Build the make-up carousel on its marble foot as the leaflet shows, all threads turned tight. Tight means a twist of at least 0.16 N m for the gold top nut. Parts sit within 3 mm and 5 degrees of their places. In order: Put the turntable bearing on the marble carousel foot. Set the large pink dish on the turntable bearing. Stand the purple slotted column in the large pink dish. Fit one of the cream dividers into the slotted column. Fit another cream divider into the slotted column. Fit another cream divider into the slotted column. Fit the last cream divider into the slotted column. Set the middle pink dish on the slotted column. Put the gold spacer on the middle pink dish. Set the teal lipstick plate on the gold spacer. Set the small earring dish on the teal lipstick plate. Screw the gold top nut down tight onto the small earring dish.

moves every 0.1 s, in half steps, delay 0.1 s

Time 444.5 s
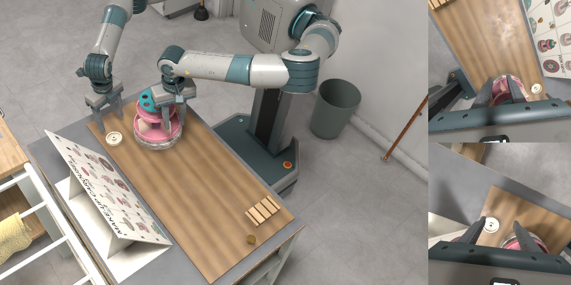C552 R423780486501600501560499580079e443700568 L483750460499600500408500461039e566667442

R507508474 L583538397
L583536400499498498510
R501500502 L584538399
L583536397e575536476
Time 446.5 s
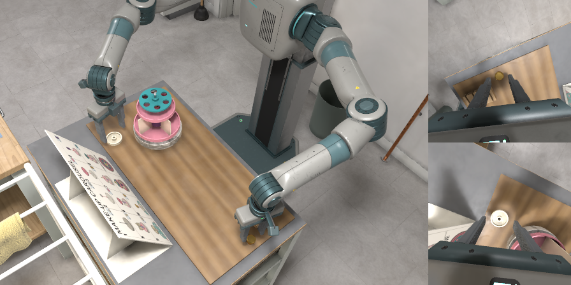C552 R425782478500600500560500580079e448703560 L545780381500600501408500460049e614692428

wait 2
L498494505
R501498506
L497494506
L498496505
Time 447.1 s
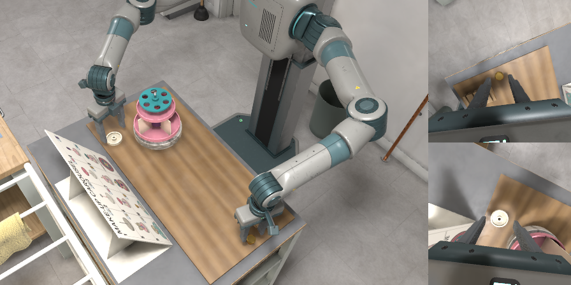C552 R425782478500600500560500580079e448703560 L545779381500600500408500460049e614692428

hold
hold
R499508503
R499518503
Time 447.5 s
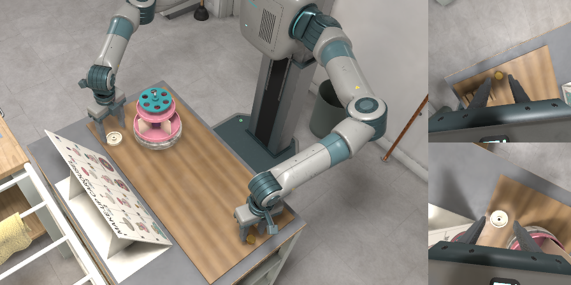C552 R425782478500600500560500580079e448703560 L544779381500600500408500460049e614692428

R499532503
R499536503
R500532504
R500524504
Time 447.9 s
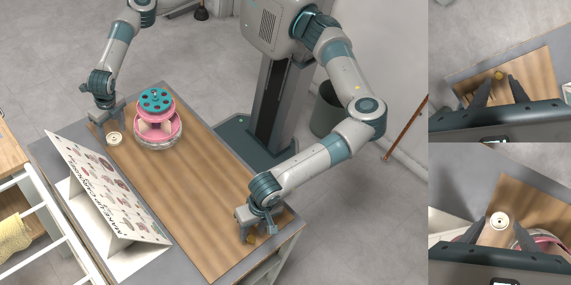C552 R424788478500600500560500580079e449706559 L544779381500600500408500460049e614692428

R502512504
R502506504
R502502504
hold
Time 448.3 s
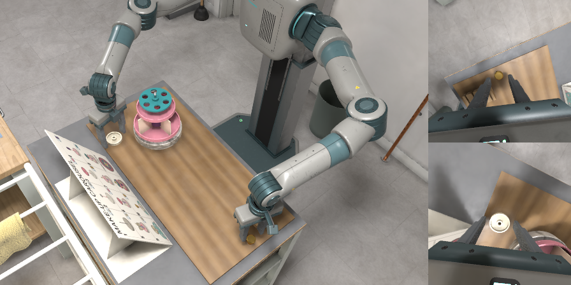C552 R424791478500600500560500580079e449708559 L544779381500600500408500460049e614692428

R502498504500500500460
R502498504500500500460
R502498504500500500460
R500498504500500500490
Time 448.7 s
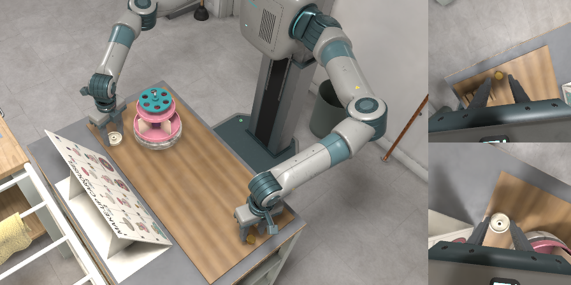C552 R424791478500600500560500580057e449708559 L544779381500600500408500460049e614692428

R500498504500500500490
R502498504500500500490
R502498504
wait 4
R502486504
R502470504
R502440504
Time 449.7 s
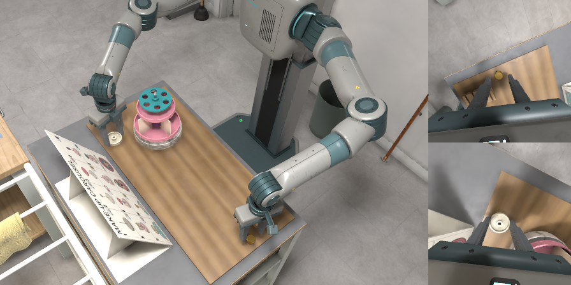C552 R424791478500600501560499580057e450708559 L544779381500600500408500460049e614692428

R503412505 L502496504
R503386505
R506372506
R518366508
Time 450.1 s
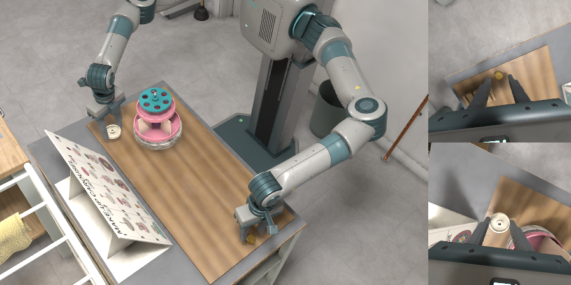C552 R425778478500600500560500580057e448701560 L544779381500600500408500460049e614692428

R532366513
R552374517e502422517
R569384522e501422524
R587398526
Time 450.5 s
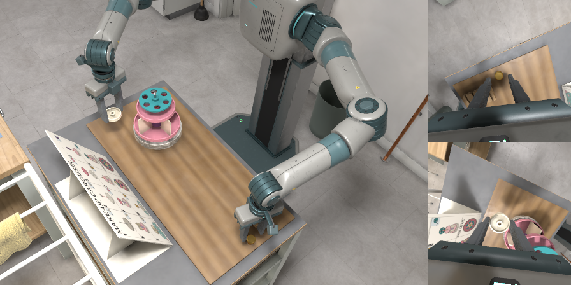C552 R429755479500600500560500580057e448687563 L545779381500600500408500460049e614692428

R599412529
R604426529
R597438530
R577454522
